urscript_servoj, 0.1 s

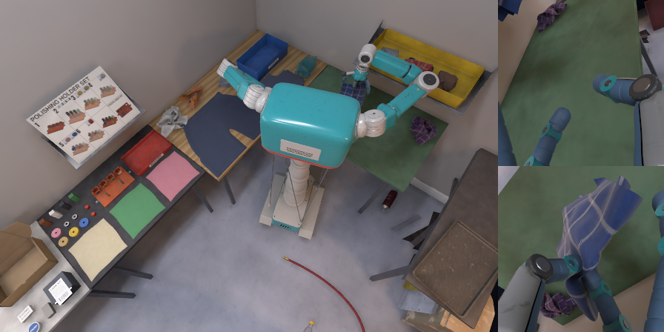R joints 80 55 -57 120 99 -100 100, 367 -175 1176, 0 -1 -100, 95 -30 0, 0, tips 0 -6 122, 75 0 121, 0 7 122, -76 0 122. L joints 57 64 -105 119 -141 -19 -72, 294 102 982, 5 -95 -32, -99 -10 13, 32, tips 0 23 123, 95 0 109, 0 -23 124, -95 0 110. Torso joints 580. Base. Camera -792 -85 2350, 40 22 -89, 35 -93 -8
servoj([1.3923, 0.9551, -0.9938, 2.0933, 1.7287, -1.7539, 1.7476]) # right
rq_move(255) # right
set_thumb([0.000, -0.006, 0.122]) # right
set_index([0.075, 0.000, 0.121]) # right
set_middle([0.000, 0.007, 0.122]) # right
set_ring([-0.076, 0.000, 0.122]) # right
servoj([0.9976, 1.1095, -1.8404, 2.0793, -2.4648, -0.3280, -1.2606]) # left
rq_move(191) # left
set_thumb([0.000, 0.023, 0.123]) # left
set_index([0.095, 0.000, 0.109]) # left
set_middle([0.000, -0.023, 0.124]) # left
set_ring([-0.095, 0.000, 0.110]) # left
set_torso([0.580])
set_base([0.000, 0.000, 0.0000])

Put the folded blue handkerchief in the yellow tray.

servoj([1.4853, 1.0323, -1.0213, 2.0864, 1.8254, -1.7474, 1.7222]) # right
set_thumb([0.000, 0.008, 0.113]) # right
set_index([0.075, 0.000, 0.122]) # right
set_middle([0.000, -0.013, 0.108]) # right
servoj([1.0027, 1.1156, -1.8391, 2.0892, -2.4628, -0.3236, -1.2587]) # left
set_index([0.097, 0.000, 0.109]) # left
set_ring([-0.096, 0.000, 0.109]) # left
set_torso([0.578])
set_base([0.000, 0.000, -0.0004])
